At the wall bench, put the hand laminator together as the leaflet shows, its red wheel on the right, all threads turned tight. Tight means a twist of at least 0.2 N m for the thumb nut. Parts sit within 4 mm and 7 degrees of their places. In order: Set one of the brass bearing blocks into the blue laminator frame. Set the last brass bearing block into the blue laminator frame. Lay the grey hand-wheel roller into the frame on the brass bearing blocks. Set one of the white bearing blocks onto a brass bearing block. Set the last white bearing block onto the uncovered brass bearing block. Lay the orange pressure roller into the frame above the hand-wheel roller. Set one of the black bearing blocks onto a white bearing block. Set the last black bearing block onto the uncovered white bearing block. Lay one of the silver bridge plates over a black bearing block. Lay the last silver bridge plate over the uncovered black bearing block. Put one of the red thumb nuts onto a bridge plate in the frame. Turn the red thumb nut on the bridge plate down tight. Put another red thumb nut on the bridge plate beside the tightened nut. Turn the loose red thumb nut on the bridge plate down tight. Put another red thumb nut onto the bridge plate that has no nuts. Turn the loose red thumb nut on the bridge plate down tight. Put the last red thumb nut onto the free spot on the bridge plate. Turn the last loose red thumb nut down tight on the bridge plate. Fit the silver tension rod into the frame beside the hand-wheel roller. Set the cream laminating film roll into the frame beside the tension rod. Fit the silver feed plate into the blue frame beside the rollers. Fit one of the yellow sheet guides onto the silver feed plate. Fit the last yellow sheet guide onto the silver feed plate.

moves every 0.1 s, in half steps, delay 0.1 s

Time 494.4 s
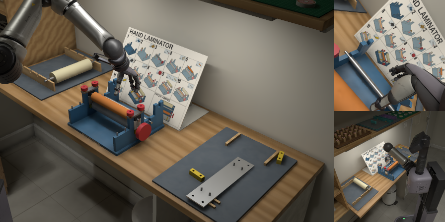C533 R464700588488598483563520575081t512490604i518589604m504588606r489584603e397611592

hold
Rr500504499
hold
hold
R492482507500496500500t500509501i500493501m500495500r500494500
R481470518500490500500r500494500
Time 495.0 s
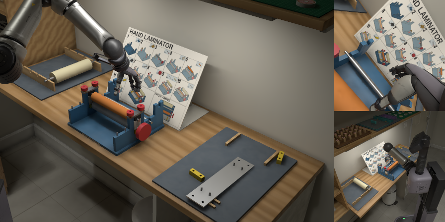C533 R464700588488598483563520575081t512490603i517589604m504589605r490590602e397611592

R456468550502474498500i500493501m500495500r500494500
R426474582506456498500t500503500i500496500m500495500r500495500e440474499
R404484608508442497500t500502500i500499500m500499500r500496500e432474499
R393488621508436497500t500508501i500496500m500498500
R391490625510432497500t501500500i501500500m500497500
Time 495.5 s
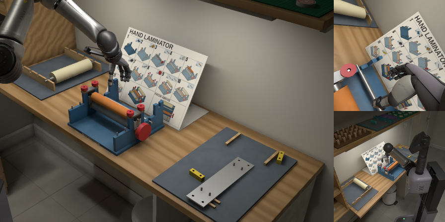C533 R453696601493598484544518588070t512499604i517580605m504583605r490581602e389607592

R389490625510432499500t500499500
R389490625510432499500i500501500
R389490625510432501500t500498500
R389490625510432501500
R389490625510432503500
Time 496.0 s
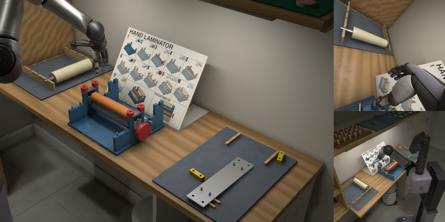C533 R433694625501599488501512599068t513499605i518580605m504580605r490581602e377606593

R389490625510432503500
R389490625510432503500
R389490625508432505500
R389492625508432505500
R393498621506434506500
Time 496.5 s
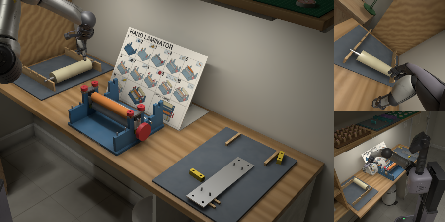C533 R412692651503600495456506590068t513499605i517580605m504580605r490581602e371609597

R400510612506438506500
R419532589506450506500
R443554563504464506500
R467566535504480504500
R483564517
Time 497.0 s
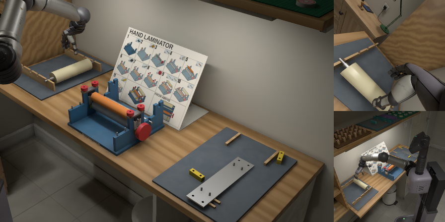C533 R396697670501600499427501569068t513499605i517580605m504580605r490581602e373620604

R492544505
R496524500
hold
hold
hold
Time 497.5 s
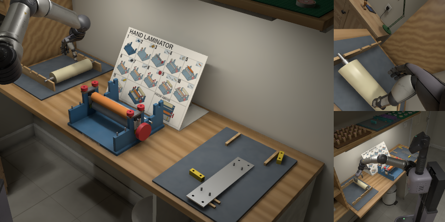C533 R395705671500600500426500567068t513499605i517580605m504580605r490581602e374626606

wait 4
R498496496
hold
hold
hold
R498514498
R498530498
R498550496
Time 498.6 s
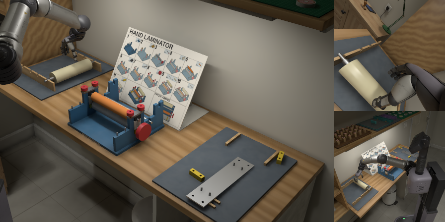C533 R395705671500600500426500567068t513499605i517580605m504580605r490581602e374626606

R500562496
R500564496
R500560498
R498552498
R498544498
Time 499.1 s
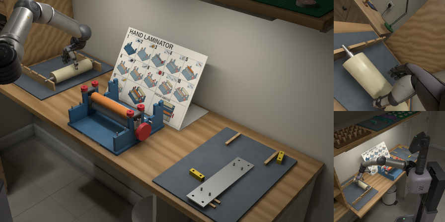C533 R395716671500600500426500567068t513499605i517580605m504580605r490581602e376633608

R498530496
hold
hold
R498500498
hold
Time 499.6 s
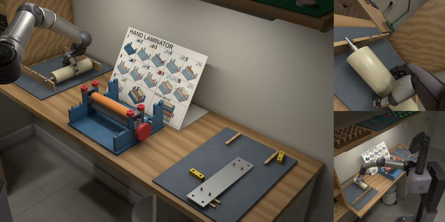C533 R395722671500600500426500567068t513499605i517580605m504580605r490581602e377637609

hold
Rt500504500i500496500m500496500r500495500
Rm500495500r500494500
Rt500504500i500496500m500495500r500494500
Rt500504500i500496500m499495500r500494500
Rt500504500i500496500m499495500r500494500
